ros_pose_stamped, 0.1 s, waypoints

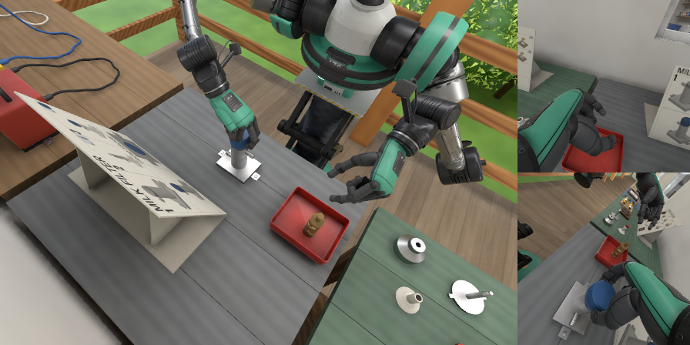R 476 -83 986, -2 0 -100, 0 100 0, 49, tips 15 14 124, 24 79 125, 6 79 125, -10 41 58, -21 40 53. L 509 185 1065, 36 -60 -72, -86 -51 0, 25, tips 15 -19 124, 15 -74 125, 6 -44 74, -10 -40 66, -22 -39 60. Base. Camera 825 174 1480, -49 -26 -83, -58 81 9
right_pose: {position: {x: 0.4760, y: -0.0828, z: 0.9856}, orientation: {x: -0.001, y: -1.000, z: 0.002, w: 0.010}}
right_gripper: {position: 0.0494}
right_thumb: {thumb_x: 0.0150, thumb_y: 0.0143, thumb_z: 0.1244}
right_index: {index_x: 0.0240, index_y: 0.0788, index_z: 0.1254}
right_middle: {middle_x: 0.0061, middle_y: 0.0787, middle_z: 0.1252}
right_ring: {ring_x: -0.0099, ring_y: 0.0409, ring_z: 0.0579}
right_little: {little_x: -0.0213, little_y: 0.0400, little_z: 0.0528}
left_pose: {position: {x: 0.5091, y: 0.1853, z: 1.0649}, orientation: {x: 0.807, y: -0.457, z: 0.325, w: 0.185}}
left_gripper: {position: 0.0250}
left_thumb: {thumb_x: 0.0151, thumb_y: -0.0191, thumb_z: 0.1240}
left_index: {index_x: 0.0152, index_y: -0.0743, index_z: 0.1253}
left_middle: {middle_x: 0.0060, middle_y: -0.0438, middle_z: 0.0739}
left_ring: {ring_x: -0.0100, ring_y: -0.0400, ring_z: 0.0657}
left_little: {little_x: -0.0218, little_y: -0.0387, little_z: 0.0599}
base: {forward: 0.0000, left: 0.0000, turn_left: 0.000}

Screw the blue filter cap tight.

right_pose: {position: {x: 0.4758, y: -0.0820, z: 0.9863}, orientation: {x: -0.205, y: -0.979, z: 0.000, w: 0.010}}
right_gripper: {position: 0.0344}
right_thumb: {thumb_x: 0.0159, thumb_y: 0.0211, thumb_z: 0.1244}
right_index: {index_x: 0.0231, index_y: 0.0756, index_z: 0.1253}
right_middle: {middle_x: 0.0059, middle_y: 0.0749, middle_z: 0.1250}
right_ring: {ring_x: -0.0100, ring_y: 0.0409, ring_z: 0.0578}
right_little: {little_x: -0.0207, little_y: 0.0393, little_z: 0.0533}
left_pose: {position: {x: 0.5089, y: 0.1856, z: 1.0642}, orientation: {x: 0.806, y: -0.459, z: 0.324, w: 0.186}}
left_gripper: {position: 0.0257}
left_thumb: {thumb_x: 0.0153, thumb_y: -0.0185, thumb_z: 0.1239}
left_index: {index_x: 0.0152, index_y: -0.0740, index_z: 0.1255}
left_middle: {middle_x: 0.0057, middle_y: -0.0438, middle_z: 0.0741}
left_ring: {ring_x: -0.0101, ring_y: -0.0402, ring_z: 0.0653}
left_little: {little_x: -0.0215, little_y: -0.0386, little_z: 0.0599}
base: {forward: 0.0005, left: -0.0001, turn_left: 0.000}
